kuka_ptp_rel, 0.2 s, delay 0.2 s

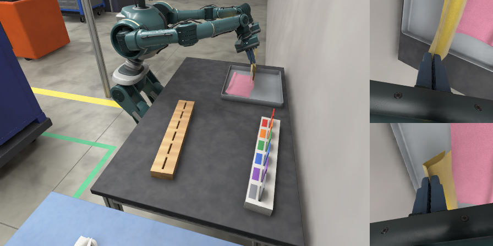R joints 103 10 -97 65 -98 75 -34, 634 -31 179, 44 0 -90, -90 -1 -44, 2. L joints 90 32 -76 79 68 -85 -44, 632 182 182, 45 1 -89, -89 -2 -45, 2. Torso joints 319. Base. Camera 615 -1196 654, -22 75 -62, 96 28 0

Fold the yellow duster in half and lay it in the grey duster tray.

R: PTP_REL {A1 -1.41, A2 -2.73, A3 -0.08, A4 -8.49, A5 -1.02, A6 -3.36, A7 -4.47}
R: GRIP(0.1)
L: PTP_REL {A1 0.06, A2 -5.00, A3 0.25, A4 -9.14, A5 -1.50, A6 4.23, A7 -3.66}
L: GRIP(3.1)
